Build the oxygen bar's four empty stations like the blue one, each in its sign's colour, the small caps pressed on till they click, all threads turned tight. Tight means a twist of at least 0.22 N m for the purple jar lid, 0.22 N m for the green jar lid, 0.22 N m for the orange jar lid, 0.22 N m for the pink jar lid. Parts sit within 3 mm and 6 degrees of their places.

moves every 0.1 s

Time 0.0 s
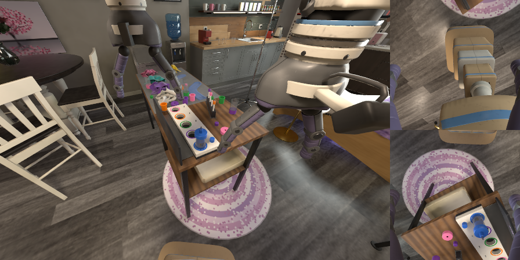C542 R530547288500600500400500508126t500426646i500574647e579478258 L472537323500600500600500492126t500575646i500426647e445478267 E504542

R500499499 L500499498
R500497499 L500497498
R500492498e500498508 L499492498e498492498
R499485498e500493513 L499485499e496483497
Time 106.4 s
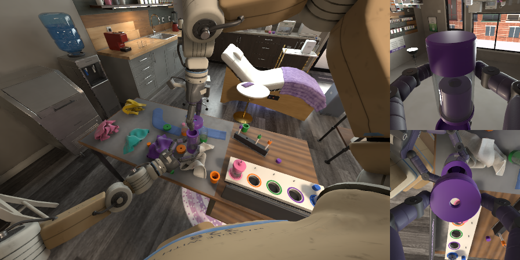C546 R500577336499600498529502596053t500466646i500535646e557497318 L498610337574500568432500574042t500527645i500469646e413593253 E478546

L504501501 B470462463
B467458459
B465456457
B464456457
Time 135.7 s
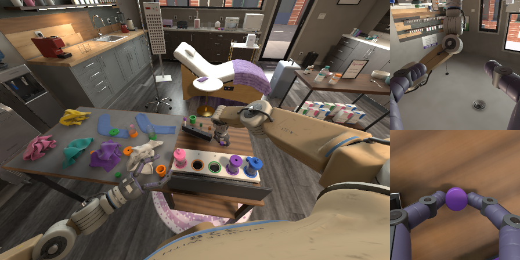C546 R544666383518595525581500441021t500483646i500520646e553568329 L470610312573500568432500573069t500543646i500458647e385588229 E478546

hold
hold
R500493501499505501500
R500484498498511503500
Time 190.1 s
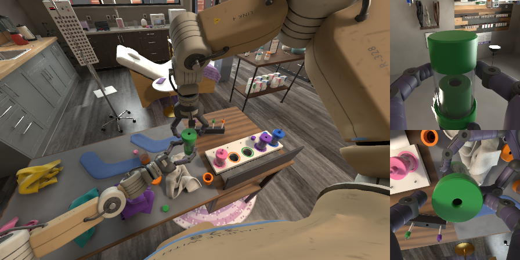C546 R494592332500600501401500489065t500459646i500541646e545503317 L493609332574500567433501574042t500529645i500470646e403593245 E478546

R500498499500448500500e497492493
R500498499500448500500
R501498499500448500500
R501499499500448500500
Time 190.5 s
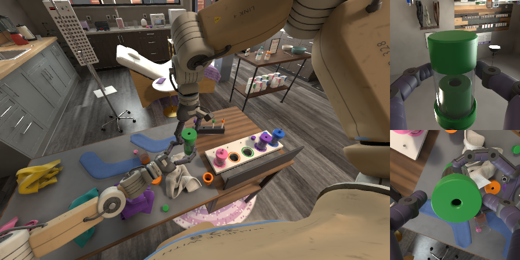C546 R494592332500600500435500424065t500459646i500540646e544499314 L493609332574500567433501574042t500529645i500470646e403593245 E478546

R501499498500449500500
R500498499501451500500
R500498499501457500500e498500499
R500499498500468500500t500505500i500495500
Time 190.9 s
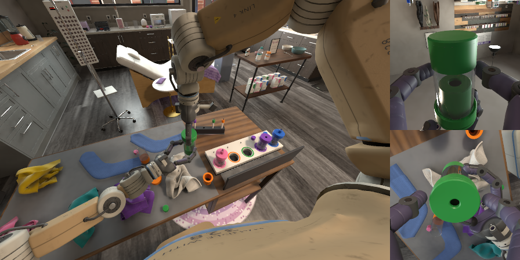C546 R494592332500600501503501400065t500459646i500540646e543497313 L493609332574500567433501574042t500529645i500470646e403593245 E478546

R501499499500482500500e500505504
Ri500495500
Rt500505500i500495500
Ri500495500
Ri500493499
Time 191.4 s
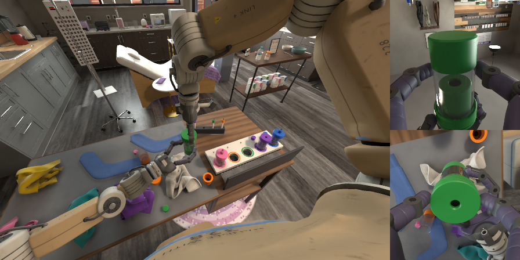C546 R494592332499600500514500401055t500464646i500536646e544498313 L493609332574500567433501574042t500529645i500470646e403593245 E478546

Rt500515497i500476494
Rt500526492i500461486
R500499498500502500500t500530490i500458483
R500499498500513500500t500532490i500457483
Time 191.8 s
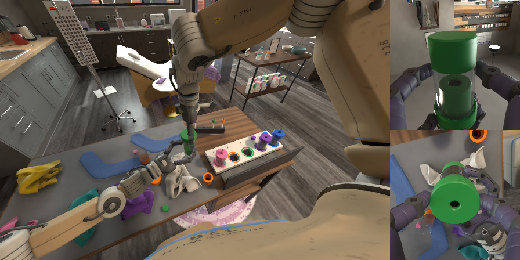C546 R494592332500600500513500401051t500466645i500533646e544498314 L493609332574500567433501574042t500529645i500470646e403593245 E478546

R500499499500526500500t500531490
R501499499500541500500
R501499499500552500500t500530490i500456482
R501499499500556500500
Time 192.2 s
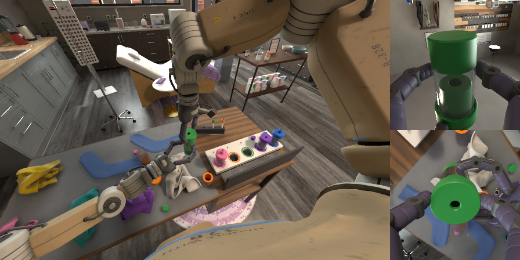C546 R494592332500600501451500413051t500467645i500534646e545501316 L493609332574500567433501574042t500529645i500470646e403593245 E478546

R500499499500557501500e500509506
R500499499500558501500
R501499499500558500500
R501499499499558500500
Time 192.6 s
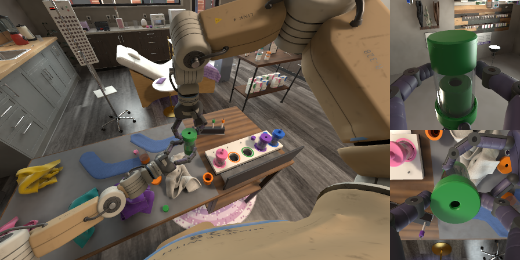C546 R494592332499600500403499478051t500466645i500534646e546505319 L493609332574500567433501574042t500529645i500470646e403593245 E478546

R501499499500557500500e497503501
R501499499500547499500
R501498499500536499500
R501499499500520500500
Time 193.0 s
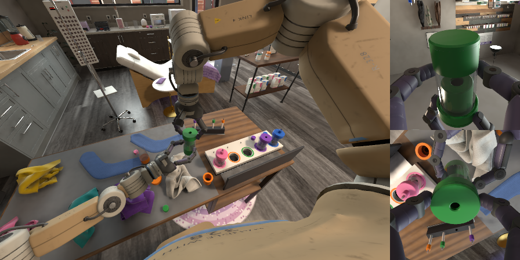C546 R494592332499600500407499537050t500467645i500534646e546507320 L493609332575500566434501575042t500531646i500472644e403593245 E478546

R501499499500509500500 Li500540482
Li500539484
hold
Lt500476492i500530490
Lt500492498i500511498
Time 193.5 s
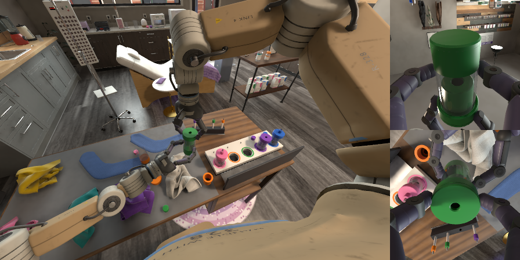C546 R494592332499600500408499539050t500467645i500534646e546507320 L493609332575500566434501575042t500531647i500473644e403593246 E478546

Lt500501500i500499500
Lt500503500i500497501
Lt500505500i500496500
Lt500510499i500491501
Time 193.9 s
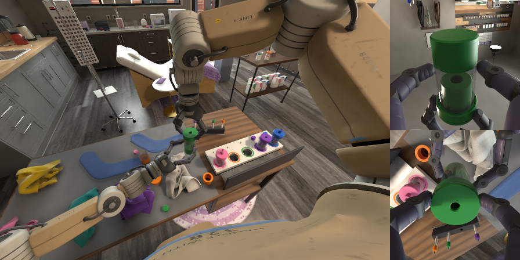C546 R494592332499600500408499540050t500467645i500534646e546507320 L493609332574500567433501574049t500535647i500469645e403593245 E478546

Lt500507499i500489501
Li500492502
Lt500499500i500497501
Lt500499500
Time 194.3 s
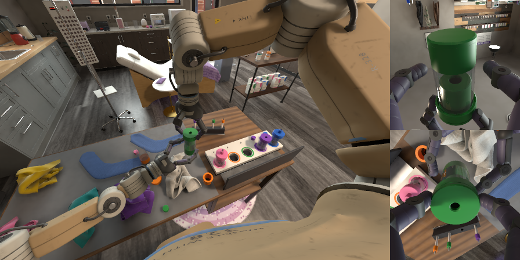C546 R494592332500600500409500540050t500467645i500533646e546507320 L493609332574500567433501574066t500541646i500459646e403593245 E478546

L499499497t500502500i500498500
L492498490
L483498481
L470498469
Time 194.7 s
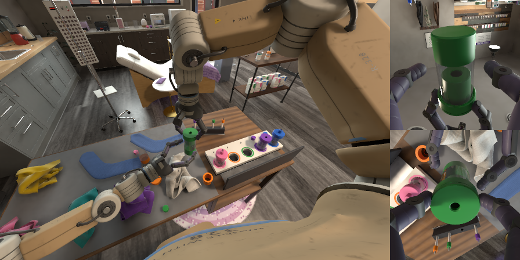C546 R494592332500600500409500540050t500467645i500533646e546507320 L489609328574500568432501574068t500543646i500458646e399593242 E478546

R501499499 L461498461501499501500
R508501504 L458498457
R517504512 L459498458
R529508522501500499500e518504506 L469498468
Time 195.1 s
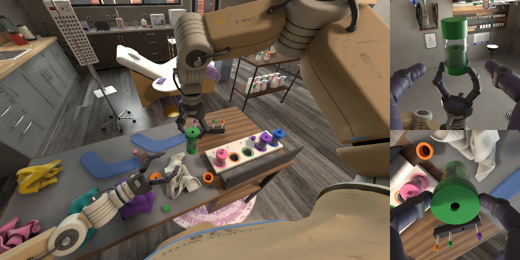C546 R497593335500600500409500540050t500467645i500533646e549508321 L473609312573500569431500573069t500543646i500457646e384590226 E478546

R539512529502499499500e524505507 L480498478
R545514532e529507507 L491498489501500500500
R549516532e531509507 L498499496
R552516530502500499500
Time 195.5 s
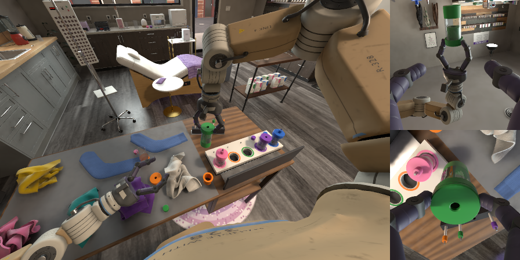C546 R512598346500600502408500539050t500467645i500533646e561511324 L467608306573500569431499573069t500543646i500457646e379587220 E478546

R553515527
R554516521502500498500
R556516516502500498500
R557515510502500498500e539516498
